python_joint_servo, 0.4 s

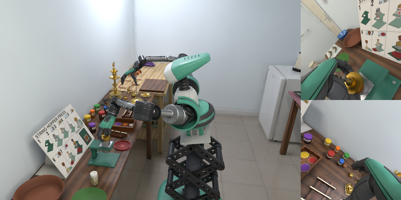R joints 3 114 22 111 98 -61 32, 515 -339 1066, 0 0 -100, 100 0 0, 96, tips 15 -12 123, 21 106 124, 4 106 125, -13 107 122, -28 104 102. L joints 137 48 -126 112 78 -96 124, 512 274 949, 0 2 -100, -37 -93 -2, 53, tips 15 -11 124, 23 -79 125, 6 -79 125, -10 -41 57, -21 -40 52. Torso joints 193. Base. Camera 33 1463 1748, 16 -90 -41, -99 -17 0
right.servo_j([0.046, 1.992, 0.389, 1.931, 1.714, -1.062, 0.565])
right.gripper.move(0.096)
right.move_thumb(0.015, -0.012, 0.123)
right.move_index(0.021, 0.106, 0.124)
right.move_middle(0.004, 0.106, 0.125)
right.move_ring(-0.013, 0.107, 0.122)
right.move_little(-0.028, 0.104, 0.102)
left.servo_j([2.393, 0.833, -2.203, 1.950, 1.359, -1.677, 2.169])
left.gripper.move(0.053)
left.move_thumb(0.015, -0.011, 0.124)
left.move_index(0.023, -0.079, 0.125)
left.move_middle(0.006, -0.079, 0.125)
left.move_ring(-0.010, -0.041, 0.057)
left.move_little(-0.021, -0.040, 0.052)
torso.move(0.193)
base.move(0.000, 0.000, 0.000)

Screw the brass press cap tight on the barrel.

right.servo_j([0.047, 1.991, 0.388, 1.931, 1.713, -1.062, 0.564])
left.servo_j([2.374, 1.205, -2.128, 2.157, 1.107, -1.295, 1.361])
left.gripper.move(0.038)
left.move_thumb(0.016, -0.027, 0.122)
left.move_index(0.023, -0.071, 0.124)
left.move_middle(0.006, -0.070, 0.123)
left.move_ring(-0.011, -0.042, 0.056)
left.move_little(-0.021, -0.041, 0.051)
